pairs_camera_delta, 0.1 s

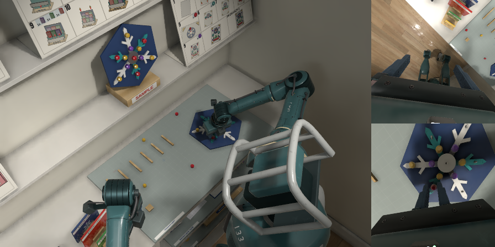R 119 45 1649, -11 43 90, 90 -35 28, 21. L -147 288 1015, 1 64 77, 27 -75 61, 110. Base. Camera 1354, -1 -64 -77

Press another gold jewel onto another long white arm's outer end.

R: position x=-12 y=-8 z=-10 rotation rx=+0.6 ry=-0.7 rz=-0.1 | L: position x=+0 y=+0 z=+0 | base forward=+0 left=+0 turn_left=+0.0
